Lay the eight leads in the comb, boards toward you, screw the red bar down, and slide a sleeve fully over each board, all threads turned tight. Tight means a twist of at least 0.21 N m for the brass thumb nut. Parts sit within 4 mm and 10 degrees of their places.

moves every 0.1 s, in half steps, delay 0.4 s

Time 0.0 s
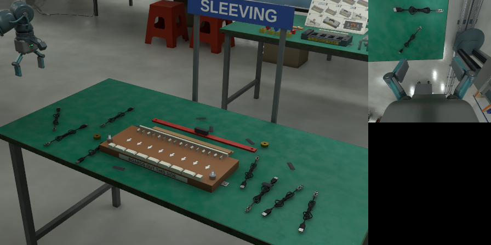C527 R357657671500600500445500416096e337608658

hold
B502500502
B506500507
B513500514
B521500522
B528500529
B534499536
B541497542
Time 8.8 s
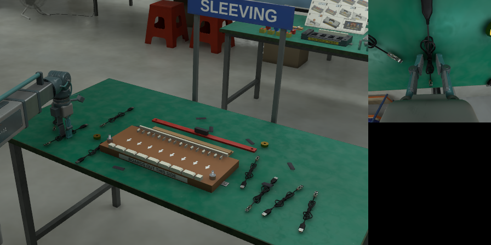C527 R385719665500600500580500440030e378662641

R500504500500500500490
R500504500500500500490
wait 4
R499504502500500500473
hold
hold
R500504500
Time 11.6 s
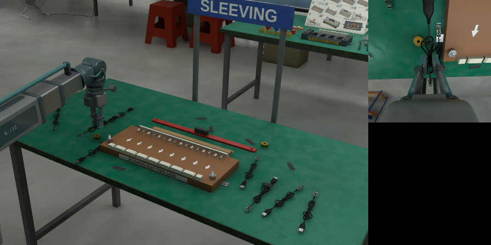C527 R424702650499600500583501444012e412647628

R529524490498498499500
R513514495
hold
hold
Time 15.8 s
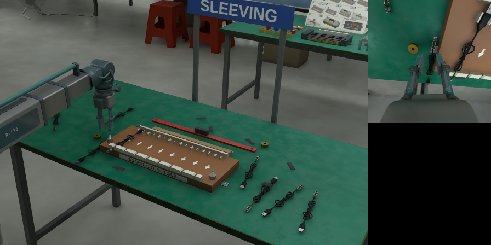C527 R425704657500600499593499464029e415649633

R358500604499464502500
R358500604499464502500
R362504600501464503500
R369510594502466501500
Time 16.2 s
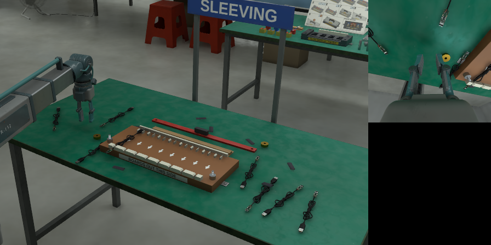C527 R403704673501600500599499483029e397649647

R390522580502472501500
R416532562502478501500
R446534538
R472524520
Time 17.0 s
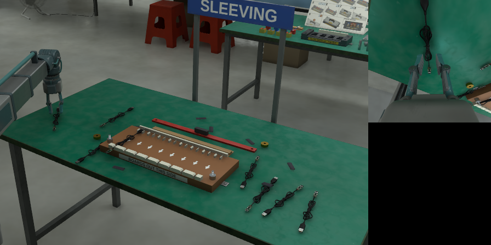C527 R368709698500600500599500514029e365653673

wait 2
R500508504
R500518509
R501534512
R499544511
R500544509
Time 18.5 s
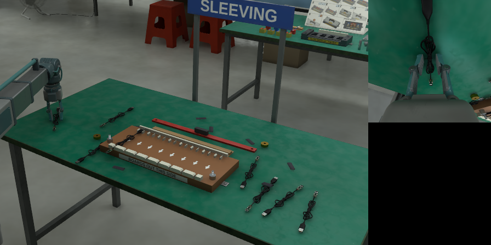C527 R367719701500600500599500515029e364661676

hold
hold
hold
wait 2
R500494500
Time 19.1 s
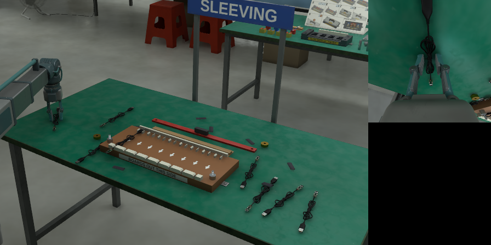C527 R367719701500600500599500515023e364662676

R500484500
R506466496
R518444486500504500500
R542430469498510499500
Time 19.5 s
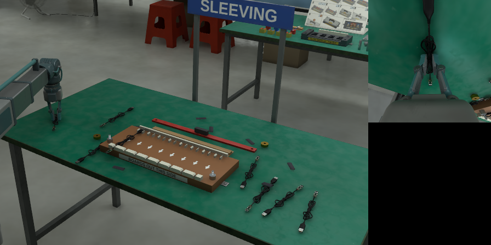C527 R367719701500600500599500515012e364662676

R571428446500516500500
R599436426500522500500
R621450408500526500500
R631466400500530500500
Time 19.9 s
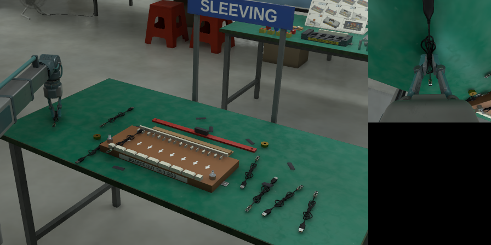C527 R368713700500600500599500514012e365658675

R638480396498532499500
R640490395498532499500
R640496395498532499500
R640498395500530500500
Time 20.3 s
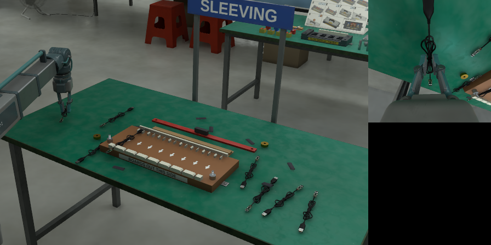C527 R383703689500600501600500502012e376649666

R639500394500532500500
R640500395498532499500
R640500395498532499500
R640500395499532497500
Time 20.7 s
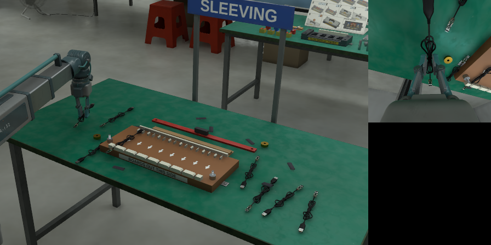C527 R405702672500600500599500485012e395647651

R639500394499532497500
R635504397499530497500
R628510402500528500500
R609520418500524500500
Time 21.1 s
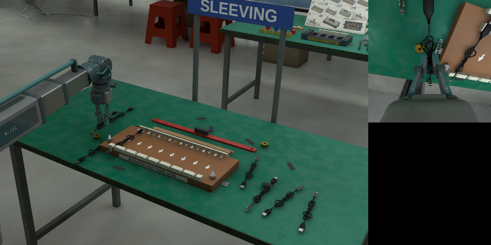C527 R428702656499600500595501468012e413647636

R584528438500518500500
R553534459498512499500
R528540480
R512540490
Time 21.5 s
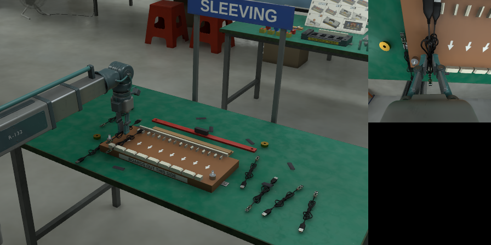C527 R449702640500600500588501453012e431647622

R504534497
R500522500
hold
hold
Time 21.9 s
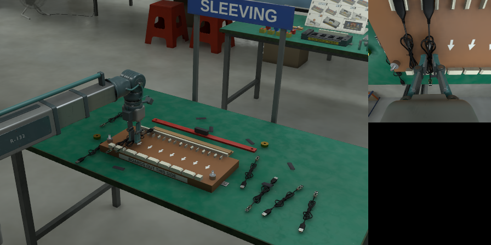C527 R457708634500600500585500447012e441651616

hold
R500502500
hold
R500502500500500500500
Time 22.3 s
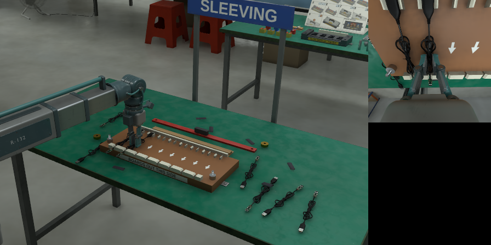C527 R458711633500600500585500447012e441655615

hold
hold
R500502500500500500517
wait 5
R500490500
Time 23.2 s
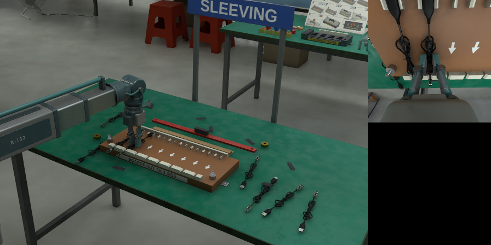C527 R458712633500600500585500447017e441655615

R500470500
R496458509
R490456524
R480464555
R464472592
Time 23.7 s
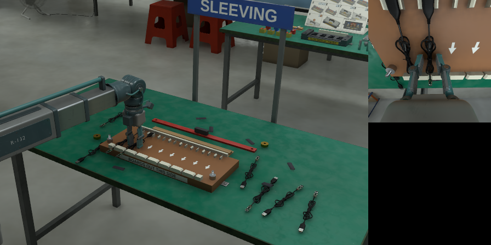C527 R458712633500600500585500447030e441655615

R452480626
R441486652
R435494664
R433500670
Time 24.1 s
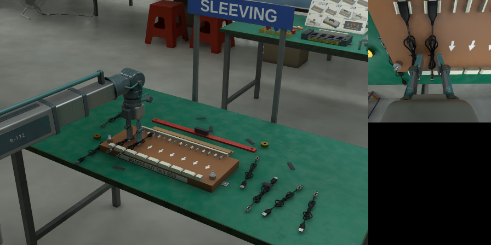C527 R456705637500600500585500447030e440650618

R432508671
R431514673
R433520670
R434524662
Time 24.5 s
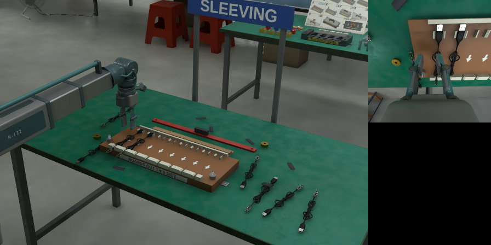C527 R448703658500600500585500447030e434647637

R444528637
R457532606
R474528567
R487520536502498501500
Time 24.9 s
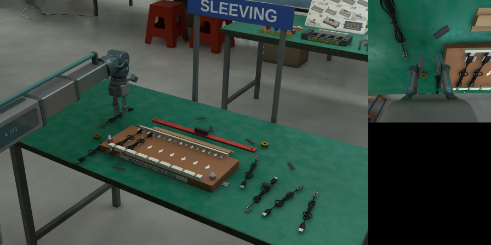C527 R437704685500600500585500447030e426649663

hold
hold
R497500501500500500500
hold
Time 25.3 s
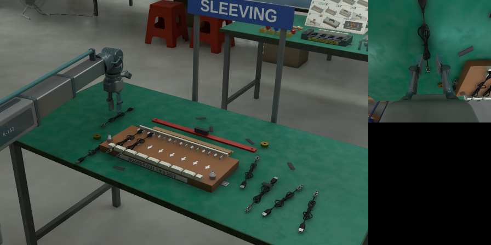C527 R430709704500600500585500447030e420653681

hold
R500500500
hold
hold
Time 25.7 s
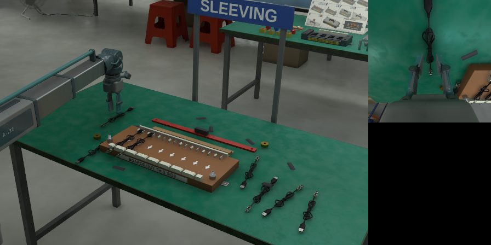C527 R429710705500600500585500448030e419654682

R503508504
R505518507
R509534509
R509544509
R507544508
R505536504
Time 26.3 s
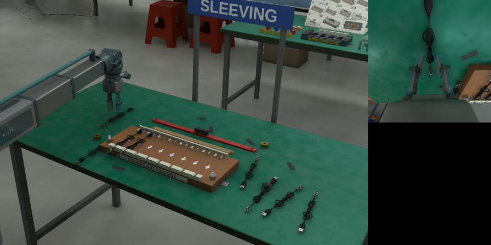C527 R429710706500600500585500447030e419654682

R501524503
R500512500
hold
hold
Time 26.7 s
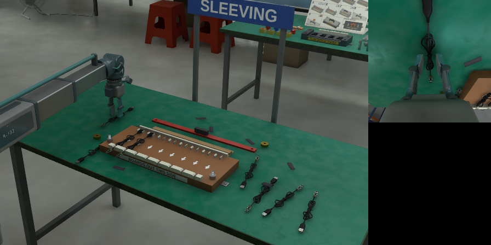C527 R430717707500600500585500447030e420659684

hold
R500500500500500500470
hold
hold
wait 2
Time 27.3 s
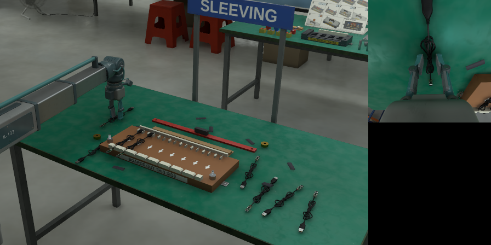C527 R430719707500600500585500447030e420662684

hold
R500494500
R500486500
R504472493
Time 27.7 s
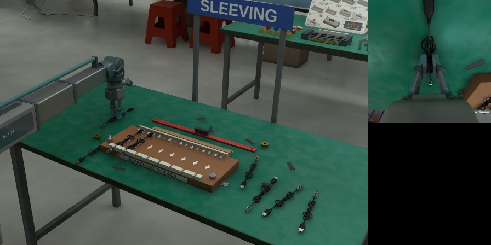C527 R430719707500600500585500447013e420662684

R511460478
R523452449
R540452415
R555454382
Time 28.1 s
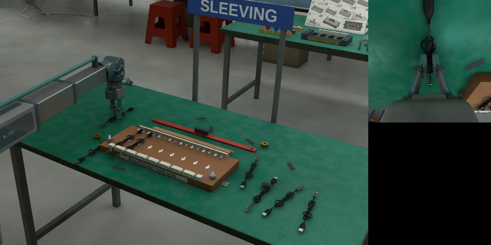C527 R430718707500600500585500447012e420661684

R565458358
R572466344
R575470338
R575476337
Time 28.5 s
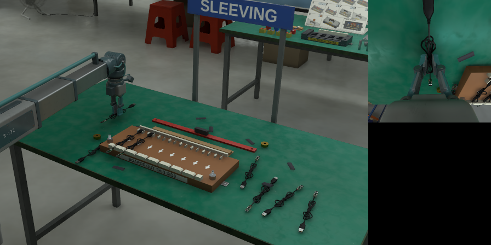C527 R433712701500600500585500447012e423655678

R575482337
R575490337498502499500
R575498337
R573504342
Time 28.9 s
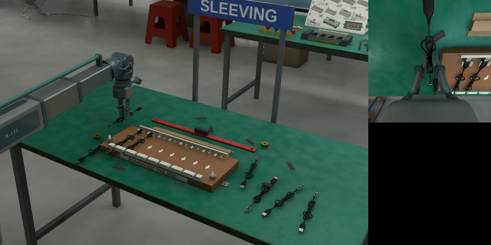C527 R444706678500600500585500447012e432650656

R569508349
R559512371
R544516401
R529522436
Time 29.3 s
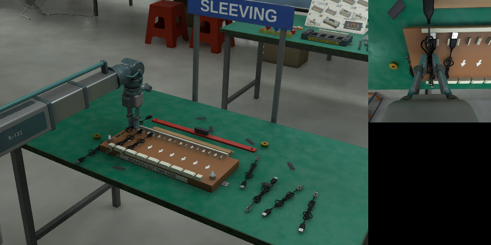C527 R456703652500600500585500447012e441648633

R516532468
R507536486
R502532496
R501522498
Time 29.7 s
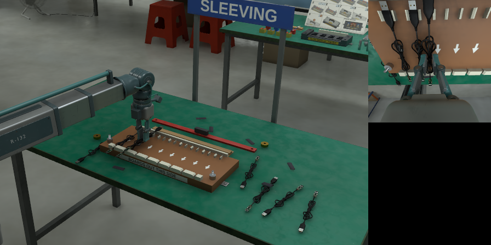C527 R466705631500600500585500447012e448650613

R500512500
hold
hold
hold
